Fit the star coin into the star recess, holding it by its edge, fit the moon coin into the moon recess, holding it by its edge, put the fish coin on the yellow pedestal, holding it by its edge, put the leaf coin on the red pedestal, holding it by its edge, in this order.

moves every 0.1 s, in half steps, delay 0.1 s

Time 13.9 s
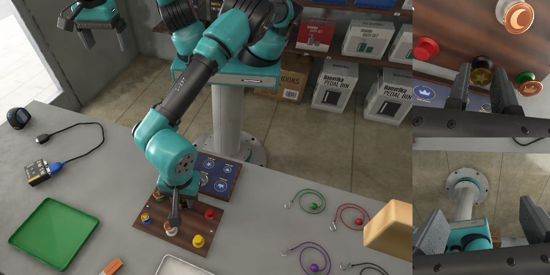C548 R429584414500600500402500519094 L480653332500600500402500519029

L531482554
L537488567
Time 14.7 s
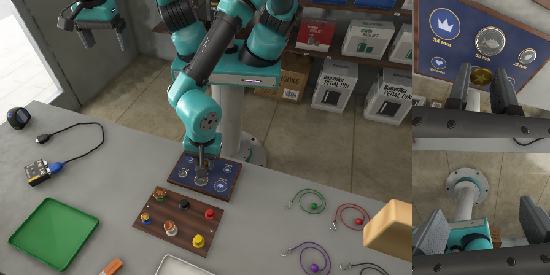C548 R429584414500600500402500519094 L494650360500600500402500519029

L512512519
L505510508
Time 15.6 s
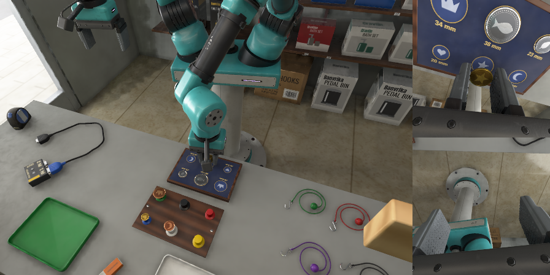C548 R429584414500600500402500519094 L497652364500600501402500519029

L496526499
L498528499
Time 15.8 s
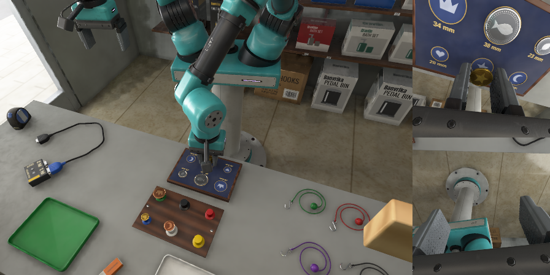C548 R429584414500600500402500519094 L496654364500600501402500519029

L498520499
L500512500
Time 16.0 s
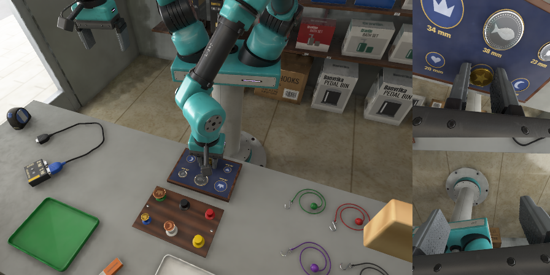C548 R429584414500600500402500519094 L496657364500600501402500519029

L500508500
hold
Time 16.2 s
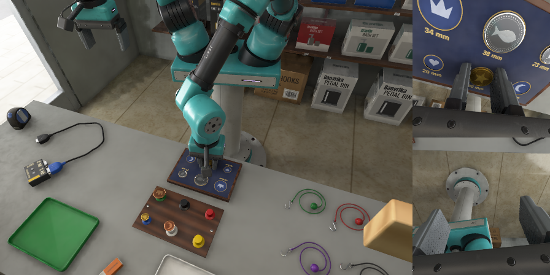C548 R429584414500600500402500519094 L496658364500600501402500519029

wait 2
L499502502
hold
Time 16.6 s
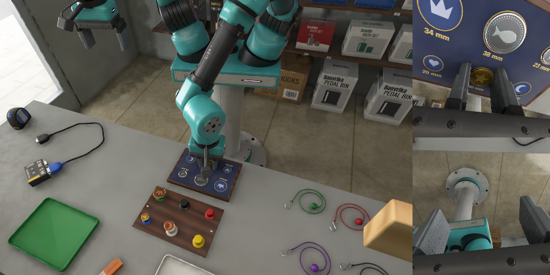C548 R429584414500600500402500519094 L496658364500600500402500519029

hold
L497500501
hold
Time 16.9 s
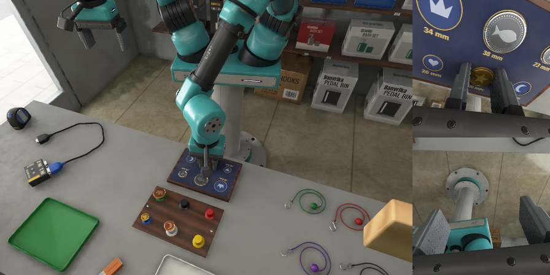C548 R429584414500600500402500519094 L496658364500600500402500519029

hold
hold
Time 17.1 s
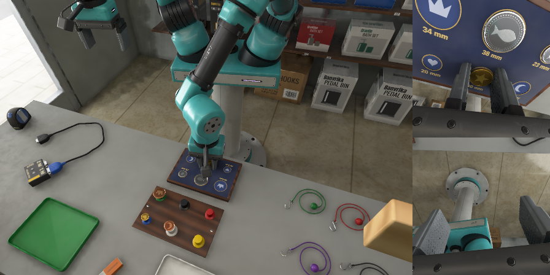C548 R429584414500600500402500519094 L496658364500600501402500519029

L500500500500500500511
L501498498
hold
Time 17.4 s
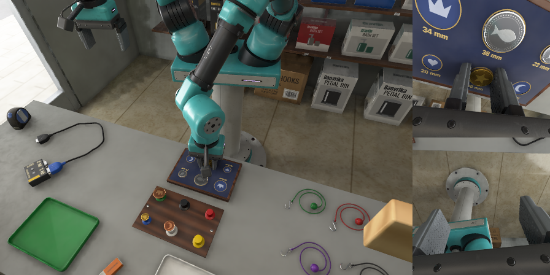C548 R429584414500600500402500519094 L496658364500600501402500519033

hold
hold
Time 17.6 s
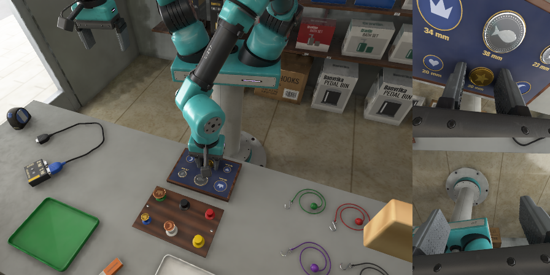C548 R429584414500600500402500519094 L496658364500600501402500519040

L497482497498500499500
L492464486496500500500
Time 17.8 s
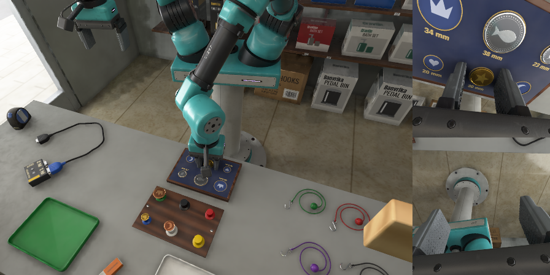C548 R429584414500600500402500519094 L496658364500600500402500519040

L480460463496500500500
L469468439496500500500
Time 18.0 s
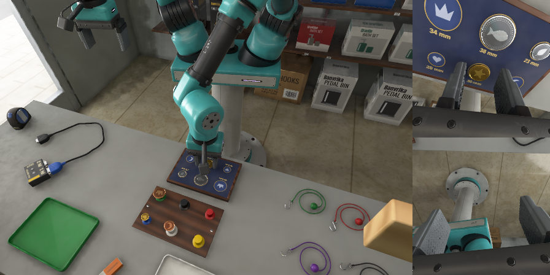C548 R429584414500600500402500519094 L495653362500600498402500519040

L459482421495500502500
L454494412493500502500
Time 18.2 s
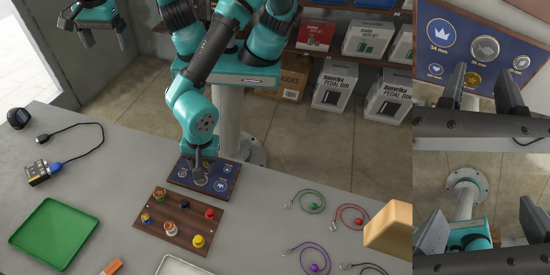C548 R429584414500600500402500519094 L491649354499600497402500519040

L453500410493500502500
L453500410493500502500
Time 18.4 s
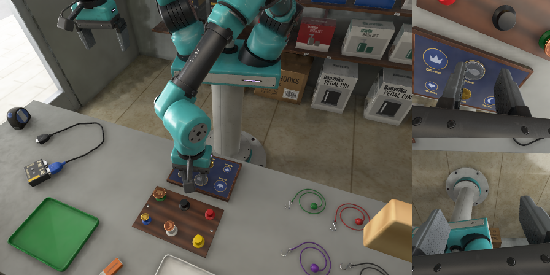C548 R429584414500600500402500519094 L486649344499600494402500519040

L456502413493500502500
L455502415493500502500
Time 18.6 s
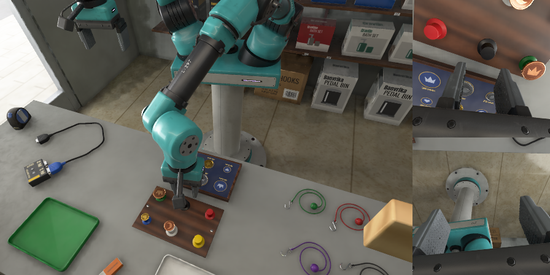C548 R429584414500600500402500519094 L481649334498600492402500519040

L460504425493500502500
L466504436494500500500
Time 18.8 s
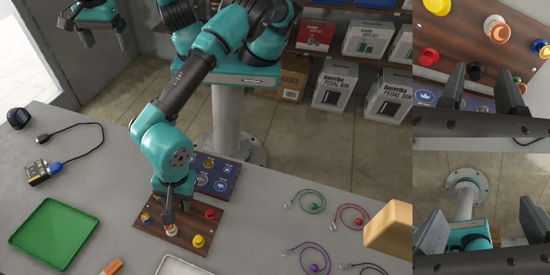C548 R429584414500600500402500519094 L476649325498599490402500519040

L474506450494500500500
L481512465
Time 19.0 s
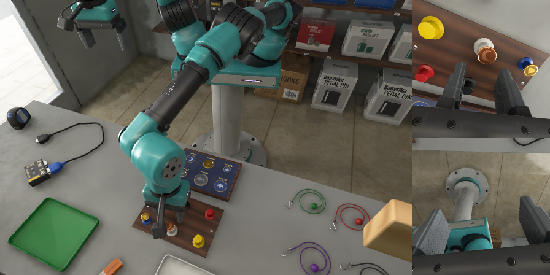C548 R429584414500600500402500519094 L473650318498599488402500519040

L491510479
L496506492
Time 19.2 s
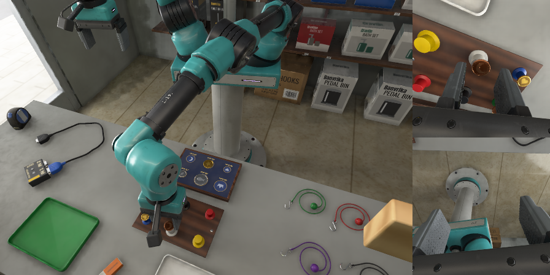C548 R429584414500600500402500519094 L471651315498599487402500519040

hold
hold
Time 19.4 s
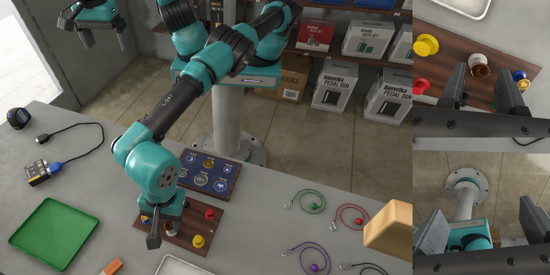C548 R429584414500600500402500519094 L471651315498599487402500519040

hold
hold
L500510500
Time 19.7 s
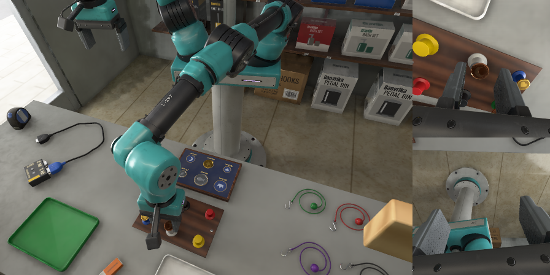C548 R429584414500600500402500519094 L471651315498599487402500519040

L502520501
L502518501
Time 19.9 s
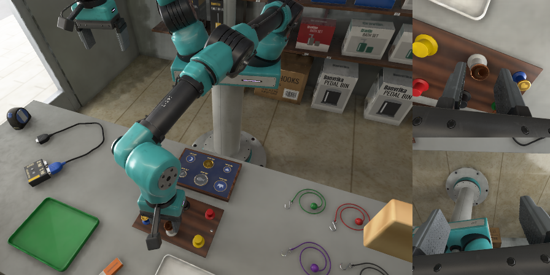C548 R429584414500600500402500519094 L471653315498599487402500519040

L502510501
hold
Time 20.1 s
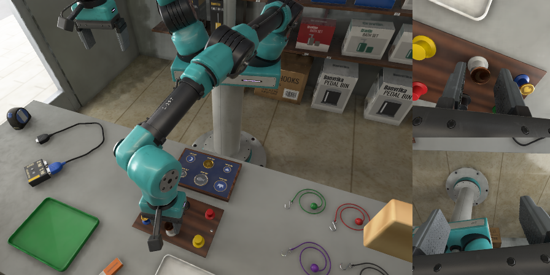C548 R429584414500600500402500519094 L471654315498599487402500519040

hold
hold
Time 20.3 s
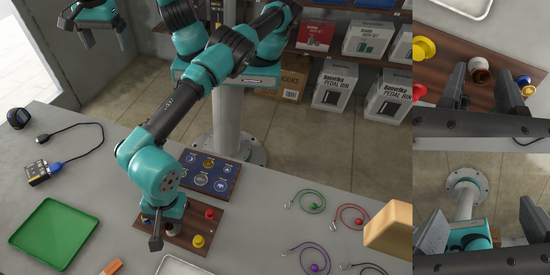C548 R429584414500600500402500519094 L472655315498599487402500519040

L500500500500500500481
hold
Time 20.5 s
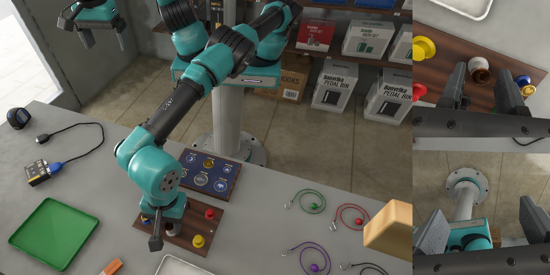C548 R429584414500600500402500519094 L471655315498599487402500519040

hold
hold
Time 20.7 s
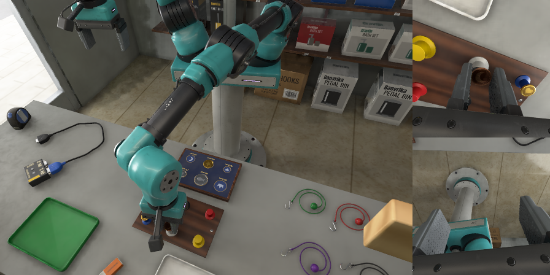C548 R429584414500600500402500519094 L472655315498599487402500519026

hold
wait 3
L501484509
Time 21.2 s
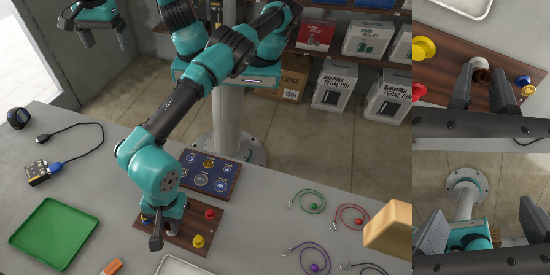C548 R429584414500600500402500519094 L472655315498599487402500519025

L504472523502500501500
L510472542504500500500
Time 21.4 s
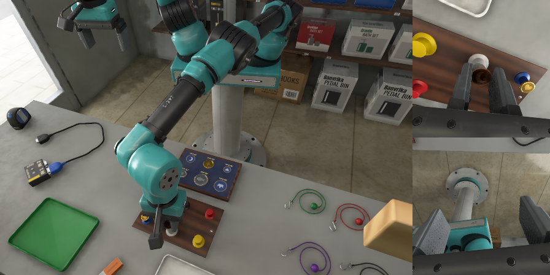C548 R429584414500600500402500519094 L472653316498599487402500519025

L514484561505500498500
L516488577505500498500
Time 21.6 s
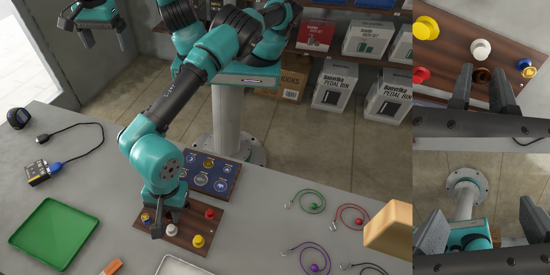C548 R429584414500600500402500519094 L473650321498599488402500519025

L520496589507500498500
L522498596509500499500
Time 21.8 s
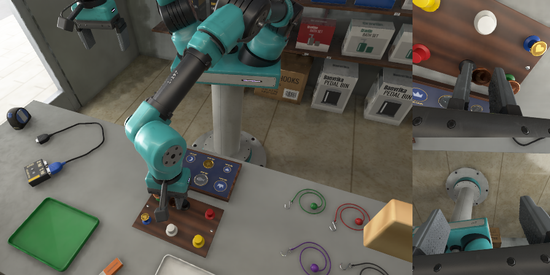C548 R429584414500600500402500519094 L475649330499599490402501519025

L522498600509500499500
L520500599507500498500
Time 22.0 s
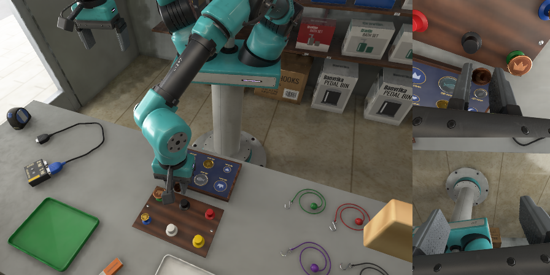C548 R429584414500600500402500519094 L477649342499600493402500519025

L520500599507500498500
L519502592507500498500
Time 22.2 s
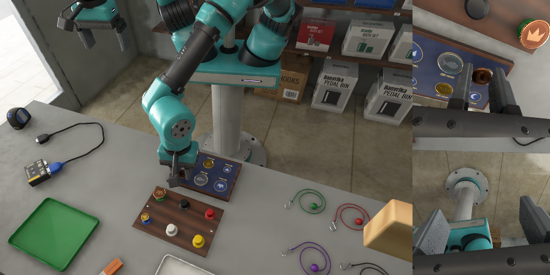C548 R429584414500600500402500519094 L479649353499600495402500519025

L517506579507500498500
L514510561507500498500
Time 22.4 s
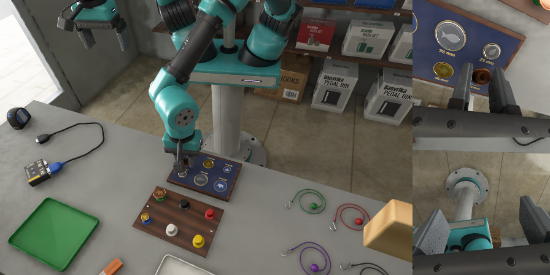C548 R429584414500600500402500519094 L481650363500600498402500519025

L507514537
L504514518
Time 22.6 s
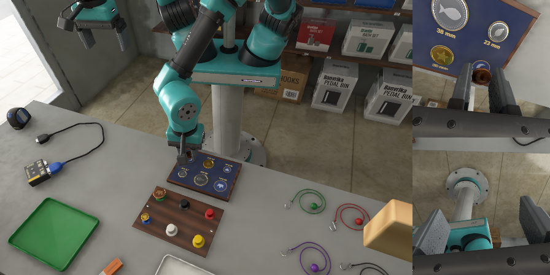C548 R429584414500600500402500519094 L482651369500600500402500519025

hold
hold
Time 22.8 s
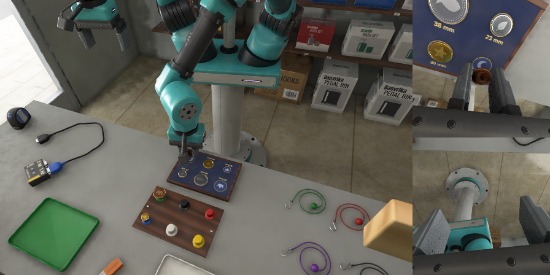C548 R429584414500600500402500519094 L482652370500600500402500519025

hold
hold
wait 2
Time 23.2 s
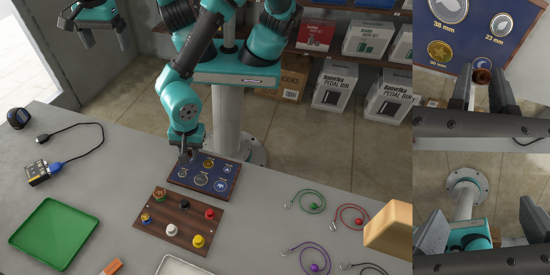C548 R429584414500600500402500519094 L482652370500600500402500519025

hold
L500514500
L498524499
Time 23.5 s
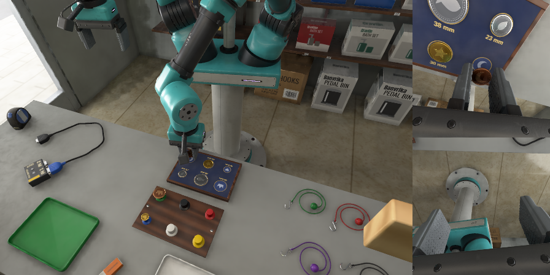C548 R429584414500600500402500519094 L482652370500600500402500519025

L498524499
L500518500
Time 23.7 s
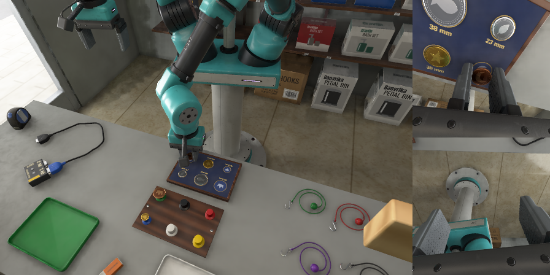C548 R429584414500600500402500519094 L482656370500600500402500519025

L500514500
L500510500
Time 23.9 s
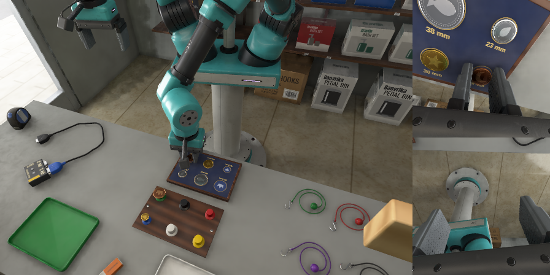C548 R429584414500600500402500519094 L482657370500600500402500519025

hold
hold
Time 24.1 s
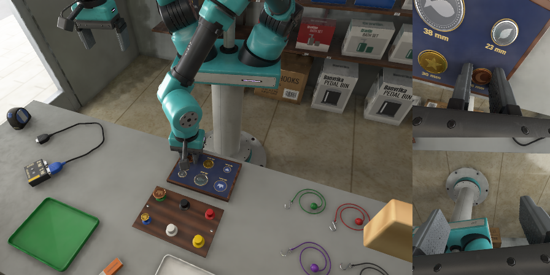C548 R429584414500600500402500519094 L482658370500600500402500519025

hold
L500500500500500500511
L500498500
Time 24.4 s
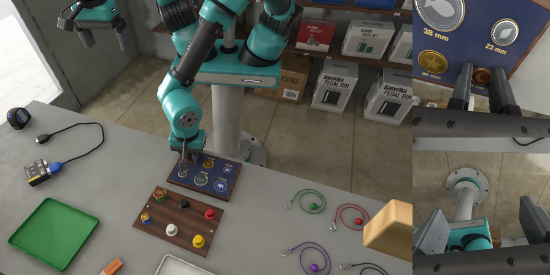C548 R429584414500600500402500519094 L482658370500600500402500519025

hold
hold
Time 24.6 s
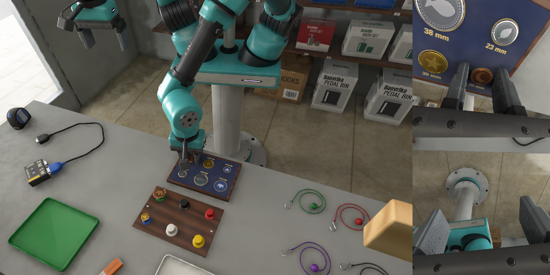C548 R429584414500600500402500519094 L482658370500600500402500519036

hold
L504486491
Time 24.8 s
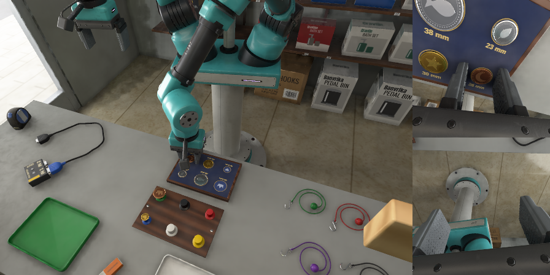C548 R429584414500600500402500519094 L482658370500600500402500519036

L508474478500500500516
L519474456
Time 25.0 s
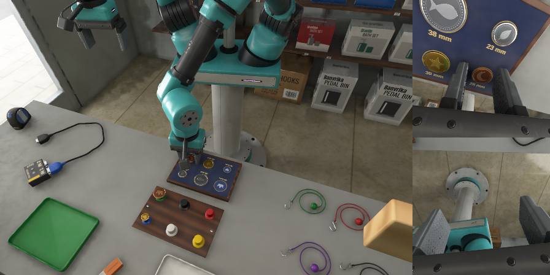C548 R429584414500600500402500519094 L483656368500600500402500519040

L525486439
L528494431
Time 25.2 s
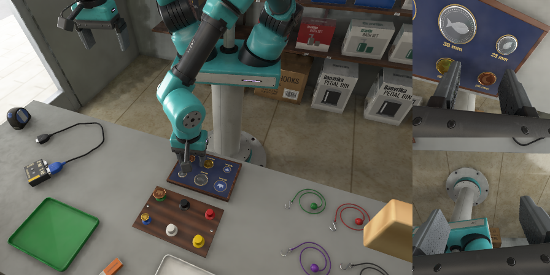C548 R429584414500600500402500519094 L485653363500600500402500519052

L522502440
L519506456
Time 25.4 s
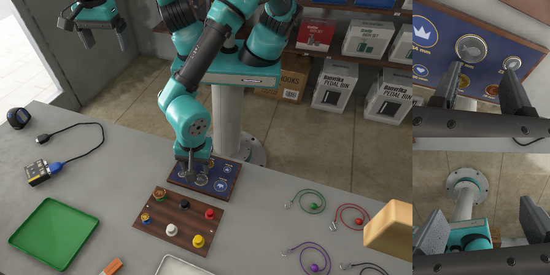C548 R429584414500600500402500519094 L488653356500600500402500519052

L511508472
L505506487
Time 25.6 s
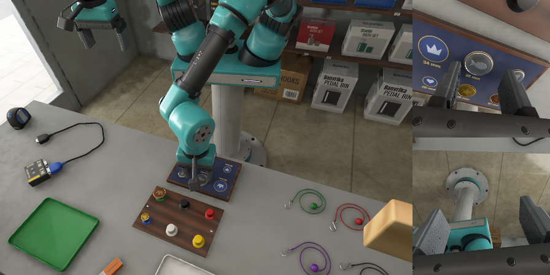C548 R429584414500600500402500519094 L490654351500600500402500519052

hold
L500500500500500500500
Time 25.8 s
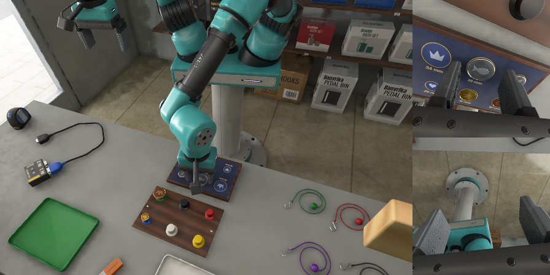C548 R429584414500600500402500519094 L490654350500600500402500519052

hold
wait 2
L500510500
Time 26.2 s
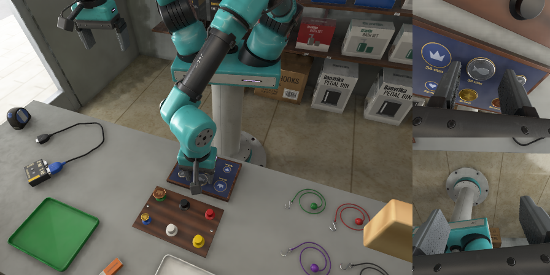C548 R429584414500600500402500519094 L490655350500600500402500519052

L503520499
L503520499
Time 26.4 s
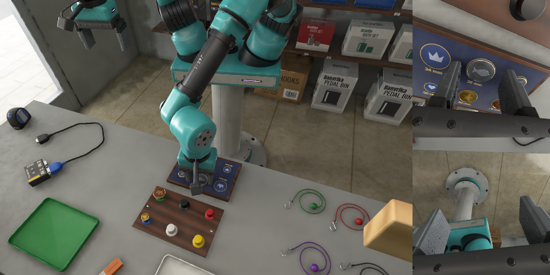C548 R429584414500600500402500519094 L490656350500600500402500519052

L500512500
hold
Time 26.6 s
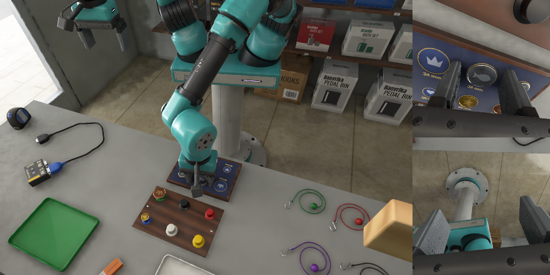C548 R429584414500600500402500519094 L491658350500600500402500519052

L500502500
L500502500500500500481
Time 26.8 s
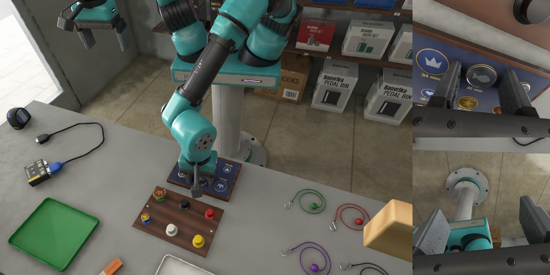C548 R429584414500600500402500519094 L490658350500600500402500519052

hold
hold
